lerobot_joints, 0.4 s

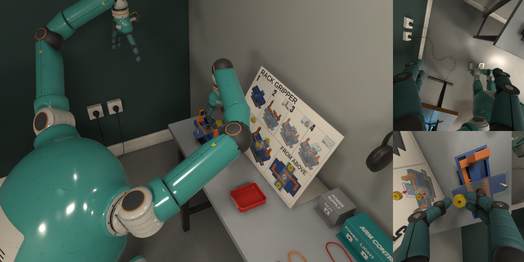R joints 136 43 -81 68 105 -96 -89, 606 -44 89, -1 1 -100, -82 58 1, 26, tips 0 -22 146, 12 21 147, -12 21 146. L joints 170 87 -103 82 -63 115 -59, 491 360 271, 0 0 -100, 0 -100 0, 126, tips 0 75 145, 12 -74 147, -12 -74 147. Torso joints 269. Base. Camera -137 -699 946, 51 53 -68, 72 -69 0
{"right_j1.pos": 136.5, "right_j2.pos": 42.6, "right_j3.pos": -80.8, "right_j4.pos": 68.0, "right_j5.pos": 104.7, "right_j6.pos": -96.2, "right_j7.pos": -88.7, "right_grip.pos": 20, "right_thumb_x.pos": 0.0, "right_thumb_y.pos": -21.8, "right_thumb_z.pos": 145.7, "right_index_x.pos": 11.5, "right_index_y.pos": 21.1, "right_index_z.pos": 146.7, "right_middle_x.pos": -11.5, "right_middle_y.pos": 20.9, "right_middle_z.pos": 146.5, "left_j1.pos": 169.6, "left_j2.pos": 87.2, "left_j3.pos": -103.4, "left_j4.pos": 82.3, "left_j5.pos": -63.4, "left_j6.pos": 115.2, "left_j7.pos": -59.4, "left_grip.pos": 100, "left_thumb_x.pos": 0.0, "left_thumb_y.pos": 75.1, "left_thumb_z.pos": 145.4, "left_index_x.pos": 11.5, "left_index_y.pos": -74.1, "left_index_z.pos": 146.5, "left_middle_x.pos": -11.5, "left_middle_y.pos": -74.1, "left_middle_z.pos": 146.5, "t1.pos": 268.5, "forward.pos": 0.0, "left.pos": 0.0, "turn_left.pos": 0.0}

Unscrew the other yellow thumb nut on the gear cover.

{"right_j1.pos": 138.5, "right_j2.pos": 43.1, "right_j3.pos": -84.5, "right_j4.pos": 68.4, "right_j5.pos": 107.4, "right_j6.pos": -94.3, "right_j7.pos": -38.1, "right_grip.pos": 21, "right_thumb_x.pos": 0.0, "right_thumb_y.pos": -22.5, "right_thumb_z.pos": 145.7, "right_index_x.pos": 11.5, "right_index_y.pos": 20.9, "right_index_z.pos": 146.6, "right_middle_x.pos": -11.5, "right_middle_y.pos": 21.1, "right_middle_z.pos": 146.4, "left_j1.pos": 169.7, "left_j2.pos": 87.1, "left_j3.pos": -103.3, "left_j4.pos": 82.3, "left_j5.pos": -63.4, "left_j6.pos": 115.3, "left_j7.pos": -59.4, "left_grip.pos": 100, "left_thumb_x.pos": 0.0, "left_thumb_y.pos": 75.1, "left_thumb_z.pos": 145.4, "left_index_x.pos": 11.5, "left_index_y.pos": -74.1, "left_index_z.pos": 146.5, "left_middle_x.pos": -11.5, "left_middle_y.pos": -74.1, "left_middle_z.pos": 146.5, "t1.pos": 267.8, "forward.pos": -0.3, "left.pos": -0.1, "turn_left.pos": 0.0}
